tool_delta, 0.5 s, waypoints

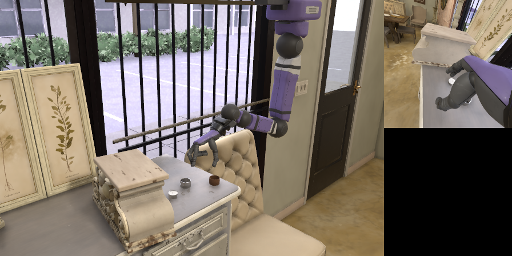R 45 557 1208, -1 90 -43, -98 -9 -17, 68, tips 15 6 122, 24 89 123, 6 89 123, -9 31 79, -18 32 70. Base. Camera 703, 0 32 95, 100 0 0

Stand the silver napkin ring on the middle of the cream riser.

R356520522483493537501t500500500i500501500m500501500r500500500l501500500
